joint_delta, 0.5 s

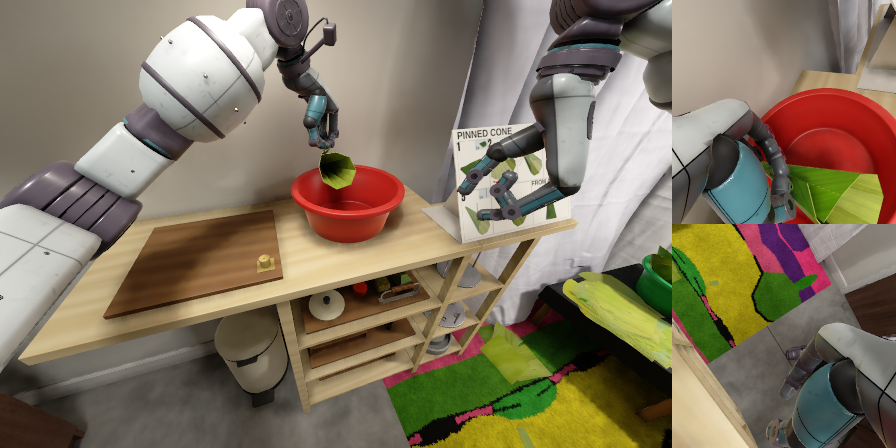R joints 138 61 -74 118 -60 109 25, 588 -234 223, 33 48 -81, -70 -45 -56, 15, tips 22 33 153, 23 83 155, 9 54 93. L joints 121 24 -52 85 72 -101 31, 822 34 230, -25 0 -97, -89 40 22, 0, tips 25 -49 132, 29 -66 135, 9 -56 78. Torso joints 278. Base. Head 0 36. Camera 267 0 403, 81 0 -58, 0 -100 0

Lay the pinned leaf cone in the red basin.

R500500500500500500500501t500500500i500500500m500500499 Lt501495498i501507496m500500500 B510494489
